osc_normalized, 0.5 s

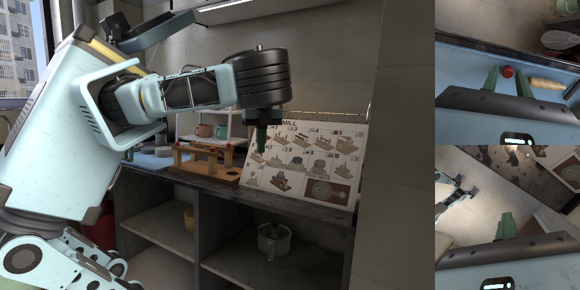R 433 -354 201, 1 -1 -100, 85 -52 1, 0. L 313 458 24, -1 0 -100, -27 96 0, 35. Base. Camera -155 -873 363, 62 76 -19, 78 -63 1

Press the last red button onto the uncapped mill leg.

[0.000, 0.000, 0.000, 0.000, 0.000, 0.000, 1.00, 0.000, -0.001, -0.022, 0.000, 0.000, 0.000, 1.00, 0.000, 0.000, 0.000]
